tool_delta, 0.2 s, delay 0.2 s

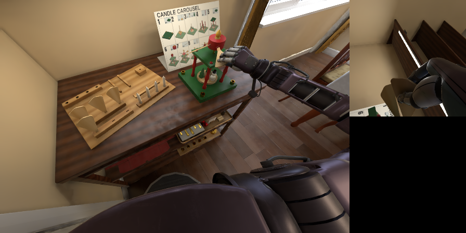R 179 265 427, -57 36 74, -68 -72 -17, 0, tips 13 34 105, 18 47 105, 3 44 106, -11 41 102, -23 41 91. Base. Camera 485, 0 84 54, 100 0 0

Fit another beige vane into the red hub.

R495497508504498494501t500508497i500495498m500497499r500499500l500501500
